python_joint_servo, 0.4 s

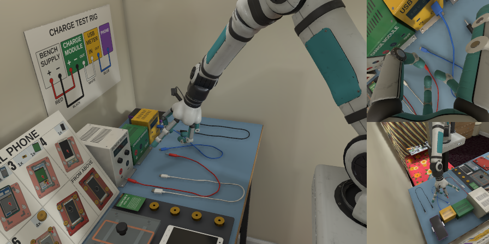R joints 38 35 102 37 26 113, 617 -330 71, 41 0 -91, -91 3 -41, 30, tips 0 -23 133, 113 -37 129, 13 18 132, -14 19 133, -113 -36 129. Torso joints 647. Base. Camera 272 520 647, 30 -81 -50, -94 -33 -4
arm.servo_j([0.657, 0.614, 1.782, 0.640, 0.458, 1.978])
arm.gripper.move(0.030)
arm.move_thumb(0.000, -0.023, 0.133)
arm.move_index(0.113, -0.037, 0.129)
arm.move_middle(0.013, 0.018, 0.132)
arm.move_ring(-0.014, 0.019, 0.133)
arm.move_little(-0.113, -0.036, 0.129)
torso.move(0.647)
base.move(0.000, 0.000, 0.000)

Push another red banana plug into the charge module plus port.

arm.servo_j([0.594, 0.616, 1.800, 0.483, 0.450, 2.143])
arm.move_thumb(0.000, -0.024, 0.133)
arm.move_ring(-0.014, 0.019, 0.132)
arm.move_little(-0.113, -0.037, 0.129)
